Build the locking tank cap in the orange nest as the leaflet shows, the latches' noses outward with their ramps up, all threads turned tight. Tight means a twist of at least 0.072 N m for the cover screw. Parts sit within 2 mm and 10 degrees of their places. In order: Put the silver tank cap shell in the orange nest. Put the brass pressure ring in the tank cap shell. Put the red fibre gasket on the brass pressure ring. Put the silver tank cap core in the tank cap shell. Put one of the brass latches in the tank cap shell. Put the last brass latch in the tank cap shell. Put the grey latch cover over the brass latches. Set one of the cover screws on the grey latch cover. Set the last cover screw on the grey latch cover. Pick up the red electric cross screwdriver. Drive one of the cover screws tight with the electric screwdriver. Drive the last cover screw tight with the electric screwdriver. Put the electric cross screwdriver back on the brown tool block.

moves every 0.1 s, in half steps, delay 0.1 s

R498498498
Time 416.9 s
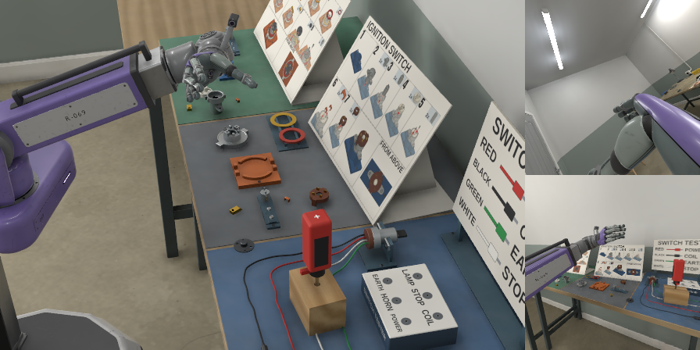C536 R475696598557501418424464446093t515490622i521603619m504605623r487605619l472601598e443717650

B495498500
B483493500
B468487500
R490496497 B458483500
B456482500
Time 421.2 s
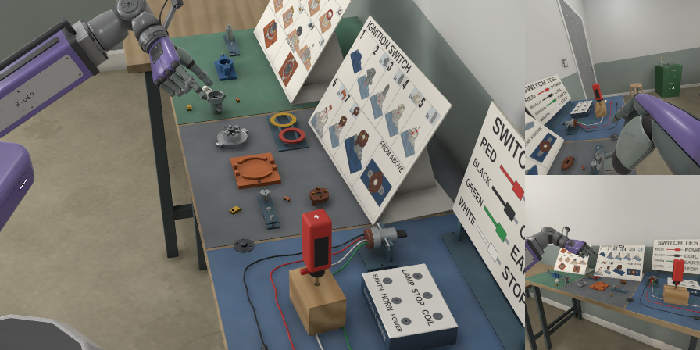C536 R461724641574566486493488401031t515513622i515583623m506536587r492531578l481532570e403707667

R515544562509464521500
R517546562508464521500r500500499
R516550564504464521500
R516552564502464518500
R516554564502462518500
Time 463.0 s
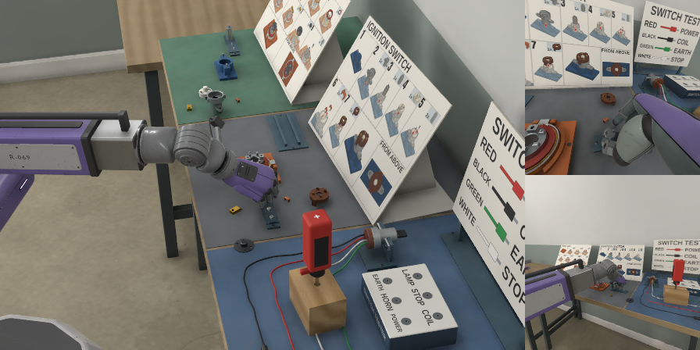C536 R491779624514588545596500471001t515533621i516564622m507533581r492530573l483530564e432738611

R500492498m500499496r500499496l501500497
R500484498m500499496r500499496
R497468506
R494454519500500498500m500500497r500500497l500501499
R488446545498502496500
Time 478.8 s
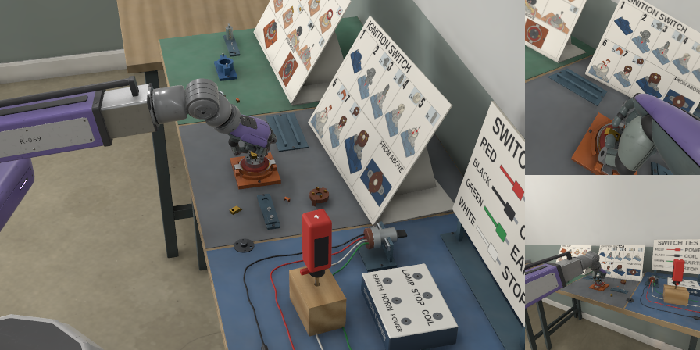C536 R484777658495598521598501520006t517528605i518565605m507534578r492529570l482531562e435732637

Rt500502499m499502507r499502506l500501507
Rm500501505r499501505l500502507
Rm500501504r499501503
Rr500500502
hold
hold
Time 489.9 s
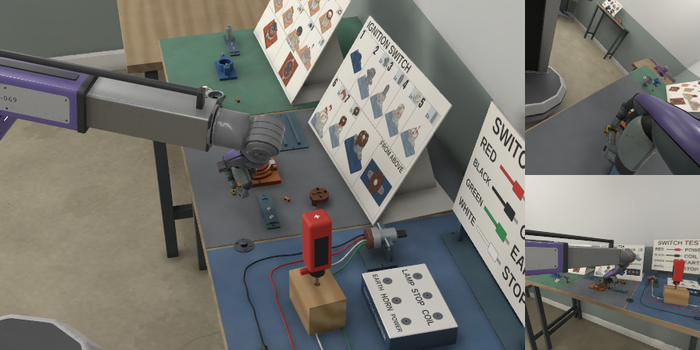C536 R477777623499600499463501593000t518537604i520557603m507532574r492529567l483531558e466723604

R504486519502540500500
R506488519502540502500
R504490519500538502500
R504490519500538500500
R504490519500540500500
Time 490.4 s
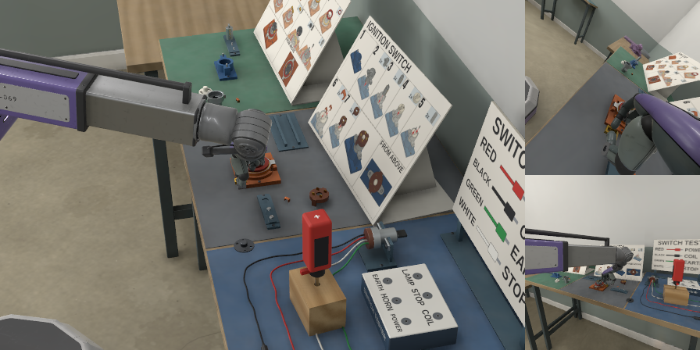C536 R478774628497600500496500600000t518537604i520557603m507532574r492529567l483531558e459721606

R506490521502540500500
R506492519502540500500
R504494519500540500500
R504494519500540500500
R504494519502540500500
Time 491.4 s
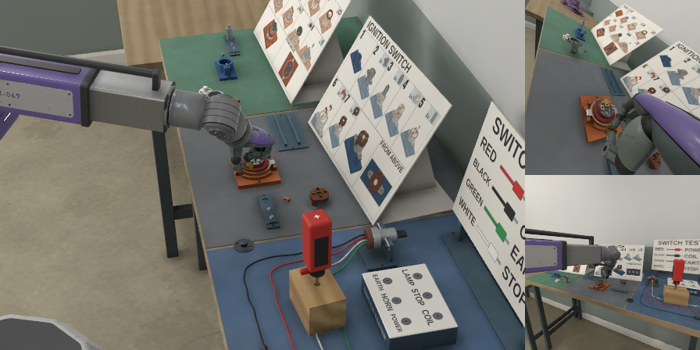C536 R481772638495600503560500580000t518537604i520557603m507532574r492529567l483531558e445719616

R506496519502540500500
R504496519502540500500
R504498519502538500500
R504500519502540500500
R504500519500540500500
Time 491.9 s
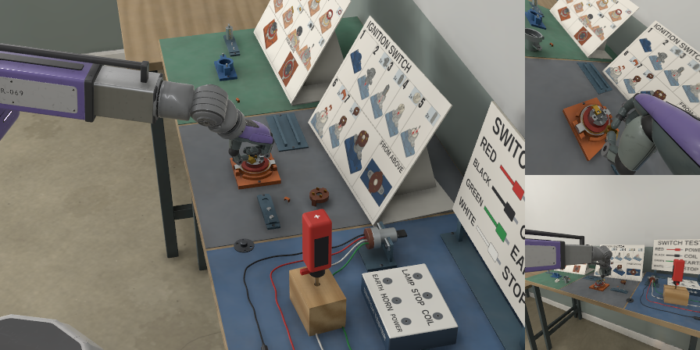C536 R483772644496600507583500555000t518537604i520557603m507532574r492529567l483531558e439719624

R504500519500540498500
R506502521502538498500
R504504519502536500500
R504506515502532500500
R501508510500524500500
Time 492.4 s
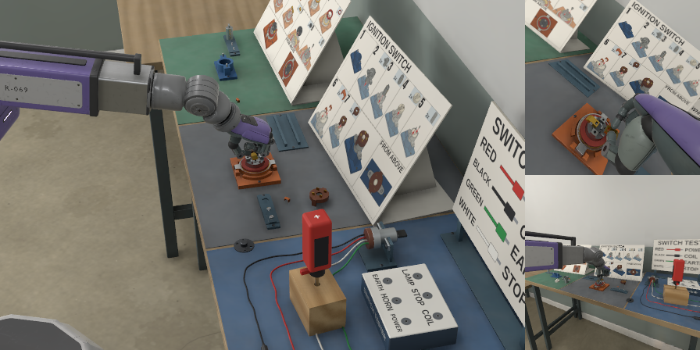C536 R485773648498600509596500528000t518537604i520557603m507532574r492529567l483531558e435719632

R501508506500516500500
R500504502500508500500
hold
hold
R498502500504498502500
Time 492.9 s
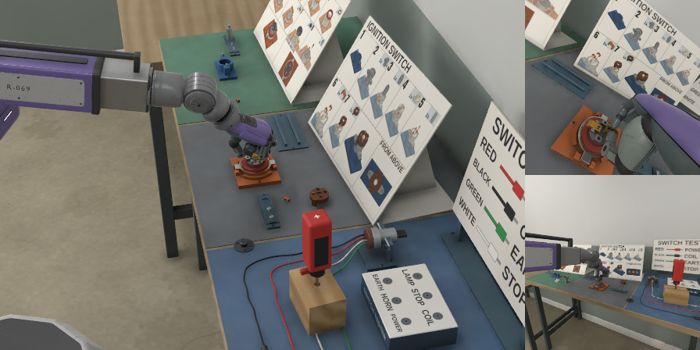C536 R485774650499600509599500515000t518537604i520557603m507532574r492529567l483531558e434721636

R498504500507498505500
R500504498509498505500
R500504498507496505500
R498504498505498505500
R498506498
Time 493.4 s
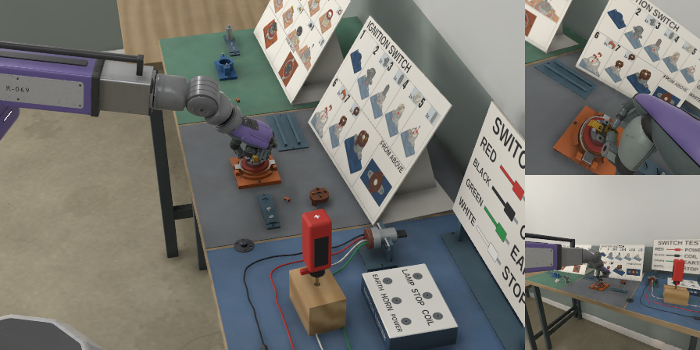C536 R485776650495599514598503517000t518537604i520557603m507532574r492529567l483531558e437722634

R498506498
R498506498
hold
R498502498t500504497i500496499m500500499r500501498
hold
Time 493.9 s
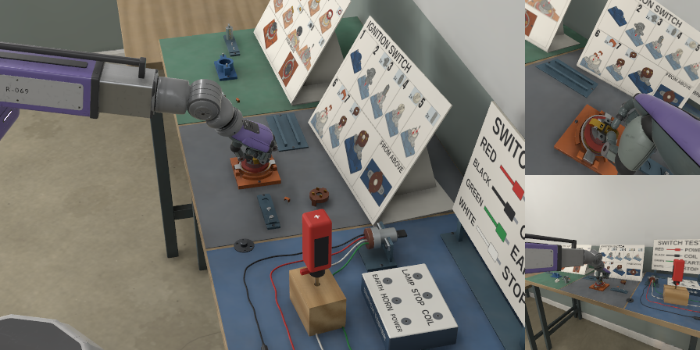C536 R485777650494599515598503517000t518537604i520557603m507532574r492529567l483531558e437723634

hold
Rt500502498i500498500r500500499
Rt501500500i501500500m500500501r500499500
Rt500499500i500501500
hold
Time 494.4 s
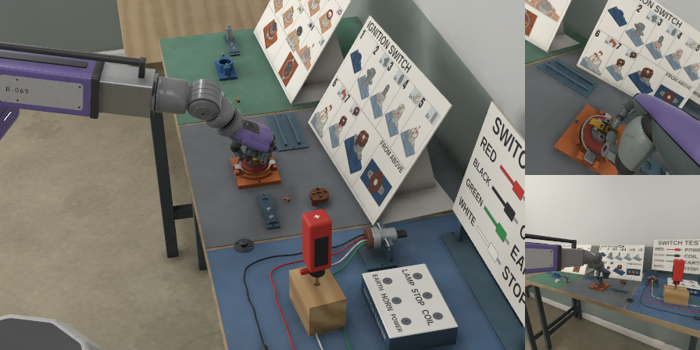C536 R485777650494599515598503517000t518537605i520557603m507532573r492529567l483531558e437723633

Rt500498500i500502501
Rt500498500i500503501
Rt500495500i499507502r500500501
Rt500495499i498511503m500501506r500500503l499501504
Ri497512504m499503509r500500505l499500505
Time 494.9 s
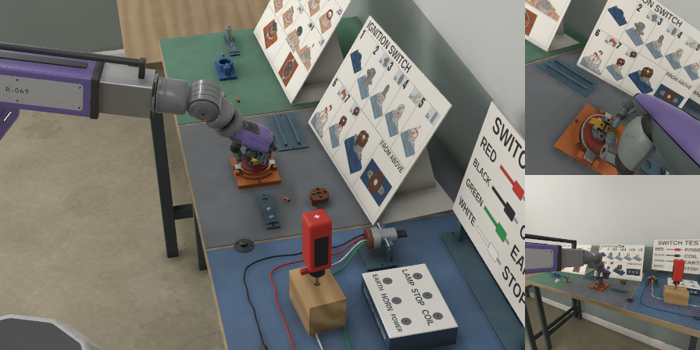C536 R485777650494599515598503517000t518532604i520559602m507532574r492528568l483531559e437723633

Rt499499500i497512505m499503509r499502508l500499507
Ri497511505m499502507l500501507
Ri497511505m500501503r499502505l500502507
Ri500501501m500501503l500501503
Ri501495499r500501501l500501502
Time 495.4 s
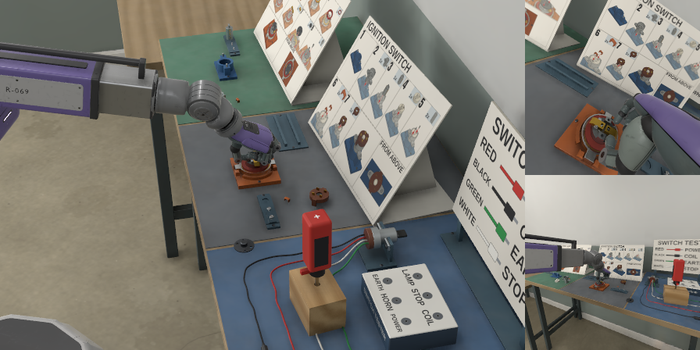C536 R485777650494599515598503517008t517530604i517572607m506535585r491531577l482532568e437723633

Ri501494498l500500502
hold
hold
R498486498t500495500i499504500
R499476494500502500500t500491501i499508500
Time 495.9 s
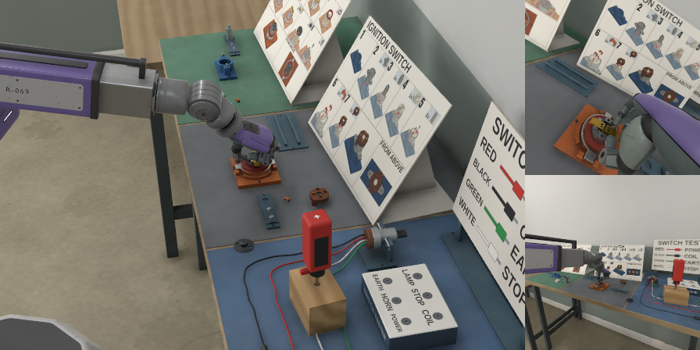C536 R485777650494599515598503517006t517530604i518566605m506536586r491532578l482532570e437723634

R496468479502510498500t499489502i499510500
R494470463506520499500t499491502i499509500
R492476449508530499500
R493484441508536499500
R492490435508538499500
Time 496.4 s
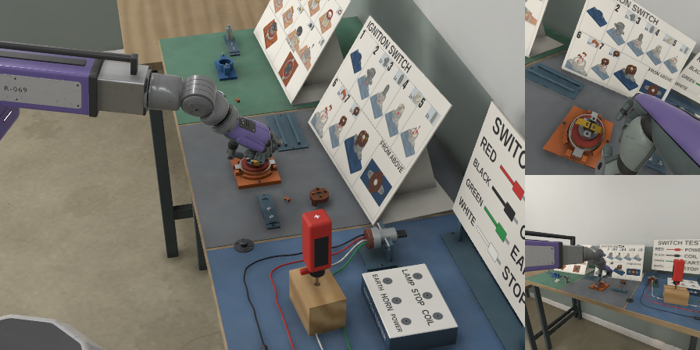C536 R485771641498598520600502499025t516518606i516578605m506536587r491532578l482532570e433718628

R494494437508538497500
R492498437508538497500
R491502439508538497500
R492504437508538497500
R492504437507538495500
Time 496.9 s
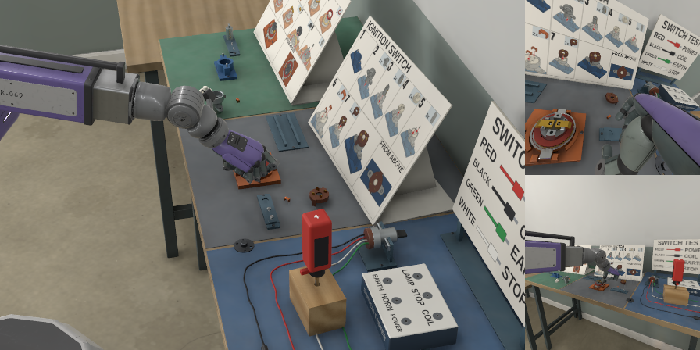C536 R484770626508596528594502467025t516517606i516579605m506536587r491532578l482532570e427719620

R492506435507538495500
R492508437507538495500
R491510439507538495500
R491510439507538493500
R491514439507536493500
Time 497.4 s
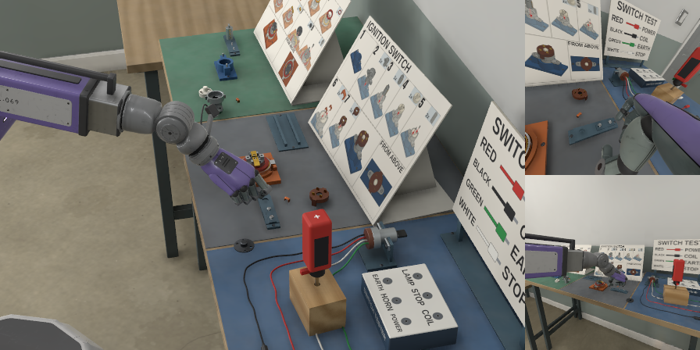C536 R482773610522593529579501439025t516517606i516579605m506536587r491532578l482532570e423722614

R491516439505538493500
R491518439505538493500
R493520441505538493500
R493526443505536493500
R494528453503530492500
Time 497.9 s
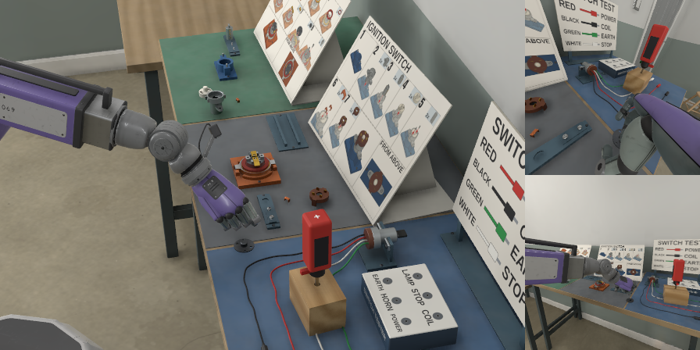C536 R481777597535590526558501419025t516517606i516579605m506536587r491532578l482532570e421726610

R494528467501522494500
R496526479500514496500
R497516490
hold
hold
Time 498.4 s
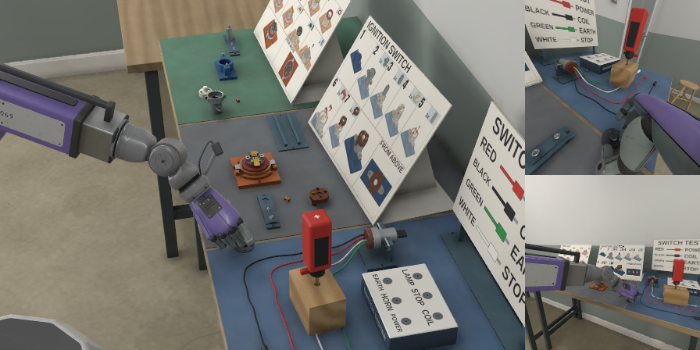C536 R481783590542588522547500412025t516517606i516579605m506536587r491532578l482532570e421733608

hold
R500510500500500502500
R498520500
R498526500
R498522500
R500514500
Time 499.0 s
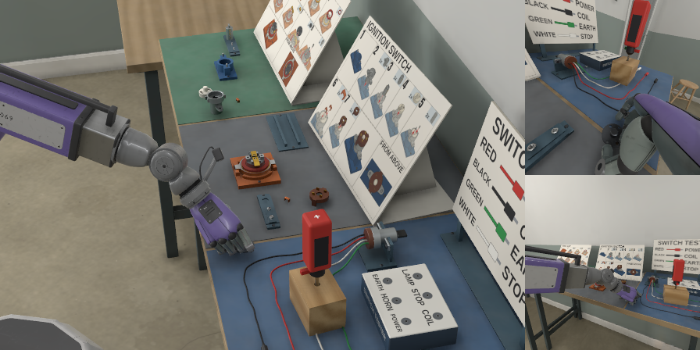C536 R481787591541589522547500412025t516517606i516579605m506536587r491532578l482532570e421736608

hold
hold
Rt500503499i500496500
Rt500504498i501495500
hold
Rt500504498i500495500
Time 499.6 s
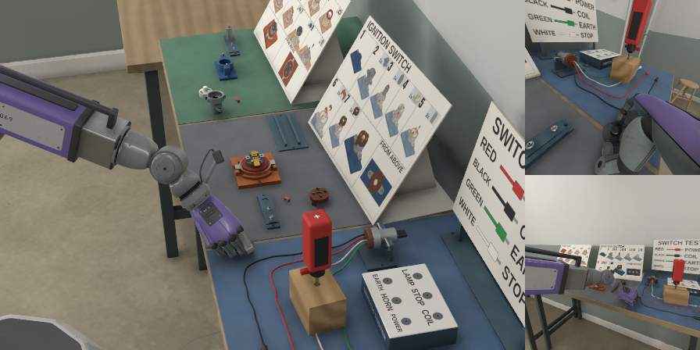C536 R481788590541589522547500412019t517521605i517575605m506536587r491532578l482532570e421737608

Rt500505499i500495500
hold
Rt500504500i500495500
R498502500t500501500i500498500
Rt500503499i500495498m500499496r500499496l501500497
Ri501495498m500498496l502499496
Rt500504499m500498496r500499496
Rm500498496r500499496l501499496
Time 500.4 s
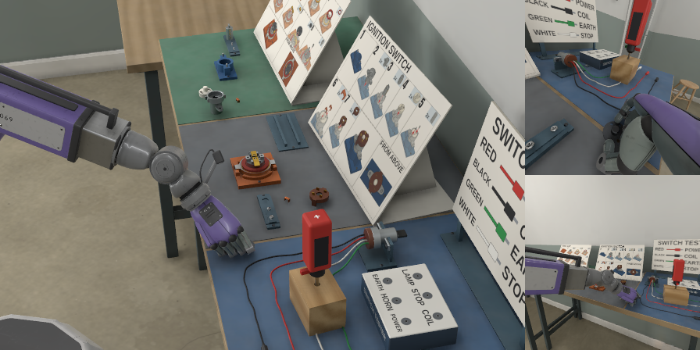C536 R481788590541589522547500412015t517524604i517573605m506535583r492531575l483531567e421737608

Rm500498496r500499496l501499496
Rm500499496r500499496
Rm500499496r500499496l501500497
R498500500m500499496r500499496
R498490500
R500478504m500500497r500499496l500501499
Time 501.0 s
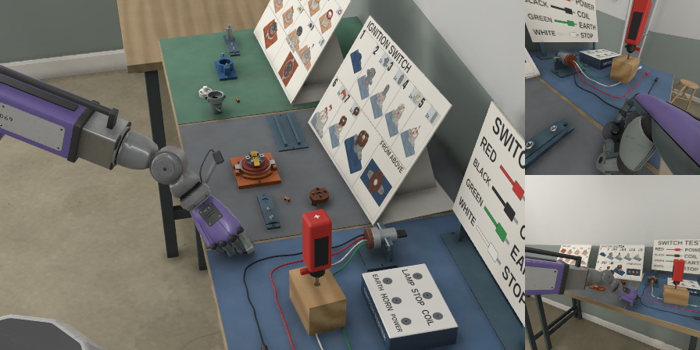C536 R481788590541589522547500412013t517524604i517573605m506532576r492529570l483530561e421737608

R500460514500496500500t500503499i500496499l500501499
R500446532500492500500t500502499i500497500m500501500r500501498l500501501
R503440559500484500500m500501502r500501500l500500503
R506446583500478500500m500501503r500501501
R506456597500472500500l501500503
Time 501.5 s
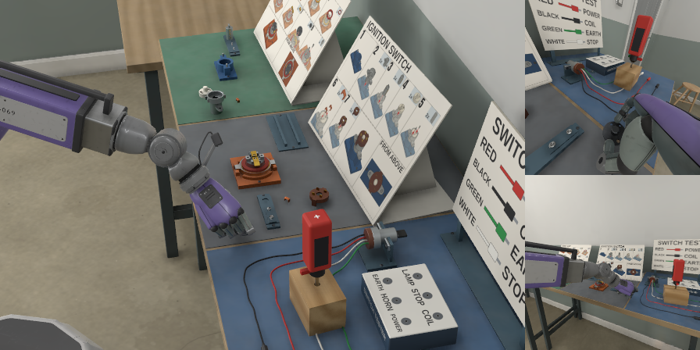C536 R481777599539589524553500415014t517524604i517573606m506533575r492529568l483531561e420727615

R507466604500472498500t500503499i500496499
R507474608502470498500t500504499
R507482610502470500500i501495498m500500499r500500498l501500500
R507486610500470500500t500505499m500500498r500500497l501500499
R509492610500470500500m500499497r500500496l501500498
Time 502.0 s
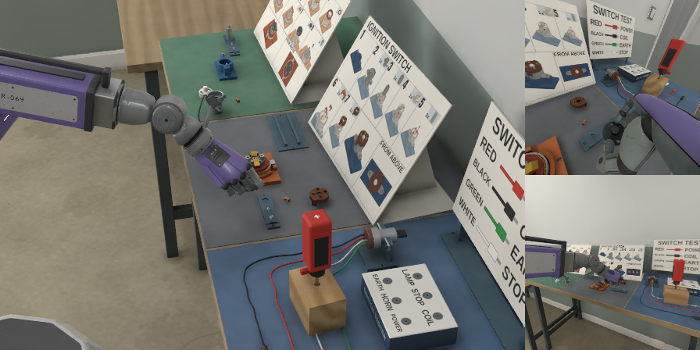C536 R483770625532589532571500430014t517524604i517573606m506533577r492530569l483531562e420722629

R509498608502470498500
R507504604502470498500t500505498m500500498r499500497
R505510589502474500500
R504516569502480500500
R503520545502488500500
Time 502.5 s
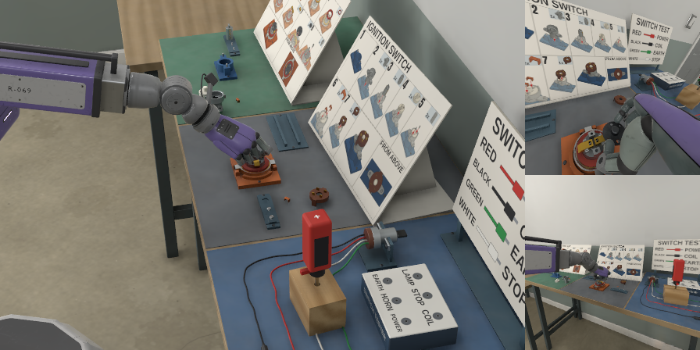C536 R485771650524589539586499448014t517524604i517573606m506533573r492529567l483531559e423723641

R501518524502494500500
R499510510t500504499r500500498
R498504502500498498500t500503499i500497499m500500501r500500499l501500502
Rm500500503r500500501l501500503
Rm500500504r499500502
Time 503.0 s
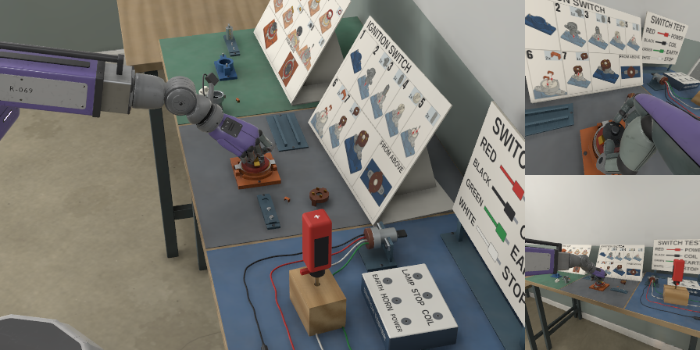C536 R485774655523589540588499452014t517524604i517573606m506533574r492529567l483531560e423726643

Rl500501503
R500500498
R500502496498500502500
R500504496
R500506498498500500500
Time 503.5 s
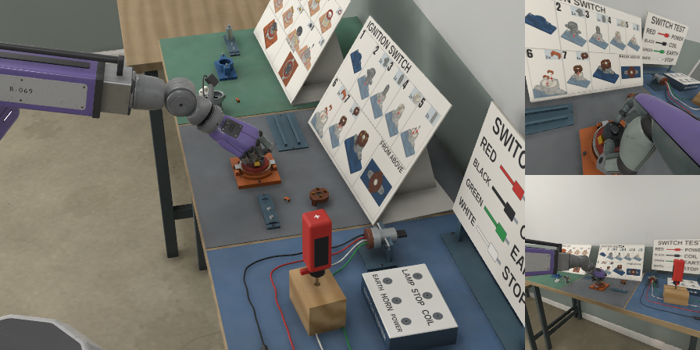C536 R485775655522589539588499452014t517524604i517573606m506533577r491530570l482531562e423726643

R500508500
R498508498
R498504498
hold
hold
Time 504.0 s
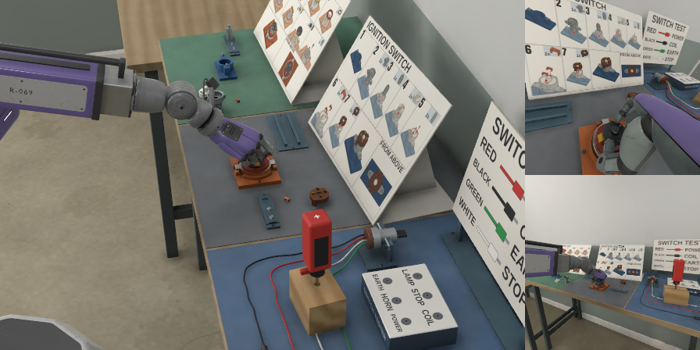C536 R485777655522589539588499452014t517523604i517573606m506533577r492530570l482531563e424728643

Rt500501500i500498500r501500500
Rt500499500i500499500r500500501l500500501
Ri500501500r499500500l499500500
Rr499500500l500500499
Rt500498501i500502500l501500500
Rt499495502i499505500m500501505r500501503l501500504
Rt499494502m500502507r500500504
Rm500503507r500500505l500501504
Rm500502505r500501503l500502504
Rr500501503l500501502
Rr500501502l500501502
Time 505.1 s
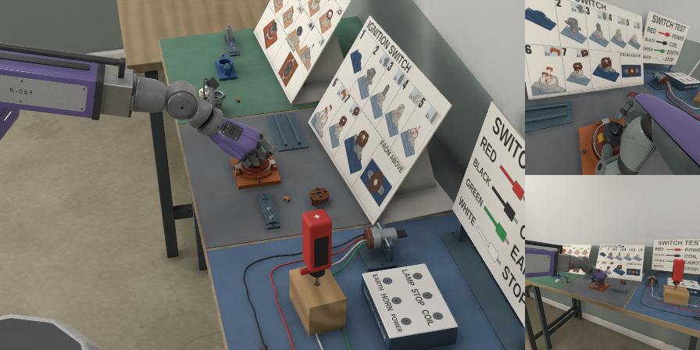C536 R485777655522589539588499452025t516517606i516578606m506536586r491531577l482532568e424728643

Rl500500502
Rl500500503
Rm500501501
hold
Rt500502499
R498488498t501505498i501496500
R499476494498500502500t501507498i501493500
R503468478489500505500t501509498i501490499
R507470461483500510500t501511499i501489499
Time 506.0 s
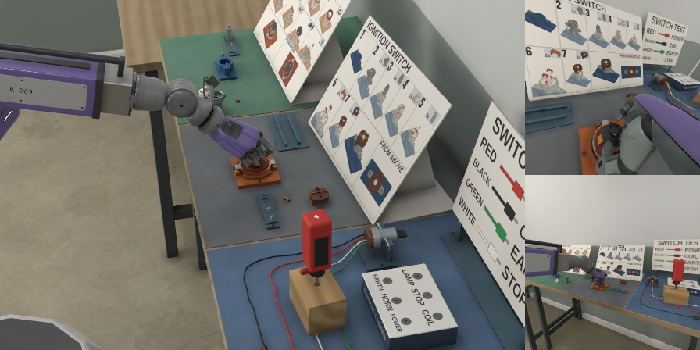C536 R485774654522590538588499452017t517523605i517574606m506537587r491531578l482532570e424724643

R511476445474500515500t500502500i500498499
R512484435470500518500t501502498i501496498m500499497r500500497l501500498
R514492431466500518500t500496500i500498500m500499500r500501500l501500501
R515500429466502518500t500501500i500496500r500501500
R514506431465502520500t500503501i500497501m500500502r500500501
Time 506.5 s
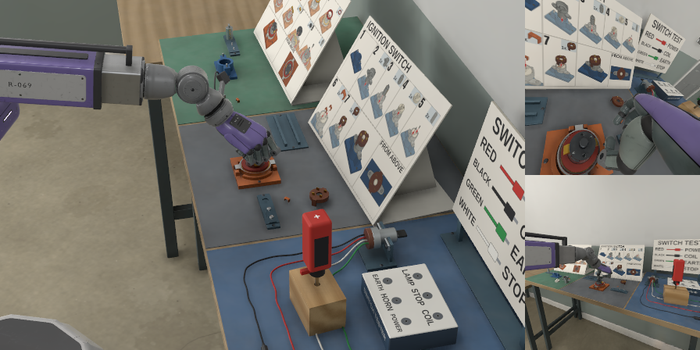C536 R488770639509598515588499453008t518528603i518565604m506536586r491532578l482532570e433718639

R513510429465500520500
R513514429465500520500t500502500i500499500m500501500
R513518429466500518500t500504498i501494497m500500498r500499497l500500498
R514524435468500518500t500499500i500500499m500501500r500500499l500501500
R511528443470500516500t500500499i500499500
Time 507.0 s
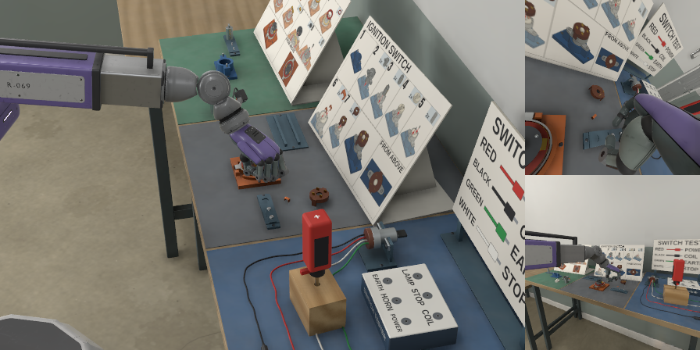C536 R491774621493599487588500452001t517532603i519561604m507536586r491531578l482532570e444721636

R507528461478500511500t500500501i499503501m500500501
R503526476487500506500
R501514490
R500504496
hold
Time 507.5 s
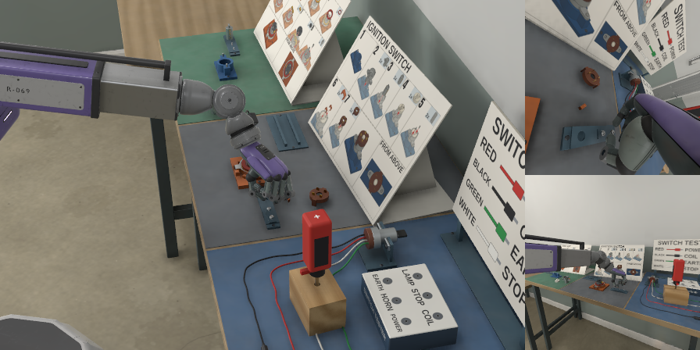C536 R493779614486596474588500452002t517533604i518563604m507536587r491532578l482532570e449726636

hold
R496508498
R494520497
R496526498
R498522500
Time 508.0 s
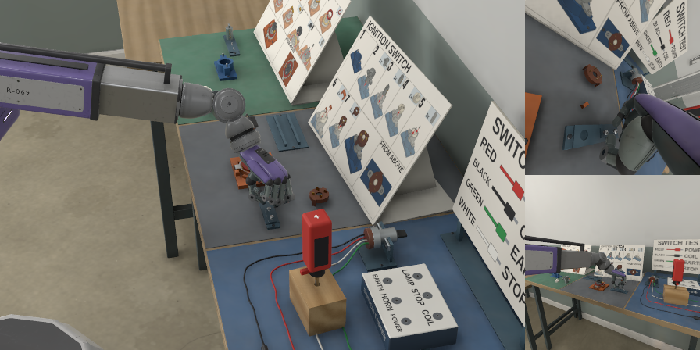C536 R492783613486596474588500452002t517533604i518563604m507536587r491532578l482532570e448729636

R498512500
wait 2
Rt500502500i500499500
Rt500505500i501496500
hold
Ri501495499
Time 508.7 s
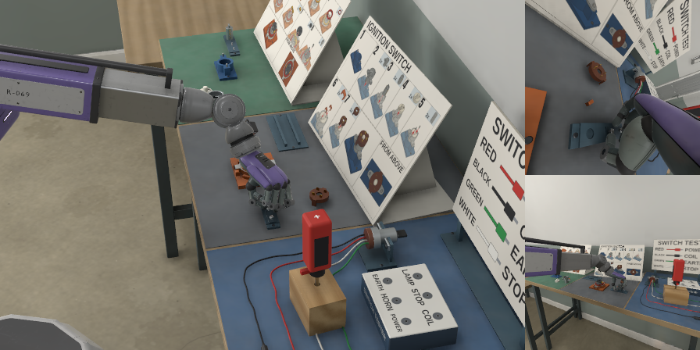C536 R492785613486596474588500452000t517535604i519561604m507536587r491532578l482532570e448730636

Rt500502500i500495499
Ri500495499
R498498498t500498499i500499499
Rt500500498m500499497r500499496l501499498
Rt501503498i501498499m500498496l501499496
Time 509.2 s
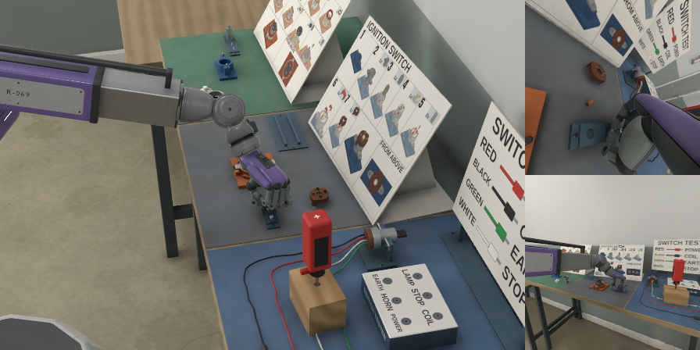C536 R492785613486596474588500452000t517536604i519557604m507536587r491532578l482532570e448730636

Ri501497499m500498496r500499496
Rt500502500m500498496r500499496l501500497
Rm500499496r500499496l501500498
Ri500498499r500499496l501500498
Rt500502499m500500498
